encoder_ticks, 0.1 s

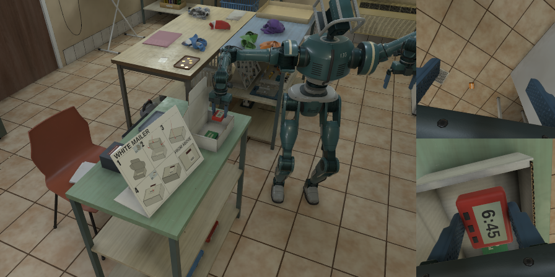R joints 85 94 -83 91 90 -89 18, 356 -578 960, 5 -2 -100, 35 94 0, 54. L joints -13 127 36 116 -49 90 -138, 343 279 1145, 0 0 -100, 0 100 0, 110. Torso joints 377. Base. Camera 1882 -552 1964, -79 -4 -61, -6 100 0
3017,3121,1106,3088,3067,1031,2249,54,1901,3495,2462,3365,1487,3069,478,110,377,0,0,2048

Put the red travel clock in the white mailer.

2973,3114,1070,3078,3065,1115,2247,46,1901,3494,2462,3365,1487,3070,478,110,377,0,0,2048
